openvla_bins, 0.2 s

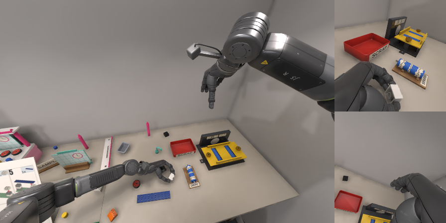R 150 -56 449, 0 80 60, 4 -60 80, 96, tips 15 -12 123, 21 106 124, 4 106 125, -13 107 122, -28 104 102. L 15 346 636, 66 75 8, -51 52 -69, 27, tips 15 -26 124, 24 -68 125, 6 -68 125, -10 -42 56, -22 -42 51. Base. Camera 1483, 0 -80 -60

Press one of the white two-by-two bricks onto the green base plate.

128 128 128 128 128 128 255 128 128 128 128 128 128 128 128 128 128 128 128 128 128 128 128 128 129 128 128 128 31 127 135 130 128 125 129 128 125 129 128 127 127 128 128 128 128 128 128
